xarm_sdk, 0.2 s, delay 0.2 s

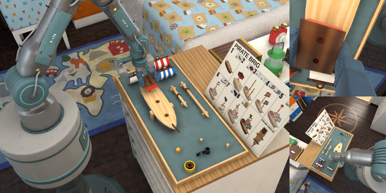R 451 209 118, 0 0 -100, -96 -28 0, 58. Base. Camera 425 -875 1152, 2 70 -72, 99 -13 -10
arm.set_servo_cartesian([451.3, 209.2, 118.4, 179.9, 0.2, -74.0])
arm.set_gripper_position(550)
base.move(0.0, 0.0, 0.0)

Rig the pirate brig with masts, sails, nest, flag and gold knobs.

arm.set_servo_cartesian([450.9, 207.9, 106.8, 179.9, -0.4, -74.0])
arm.set_gripper_position(387)
base.move(-0.1, 0.2, 0.0)
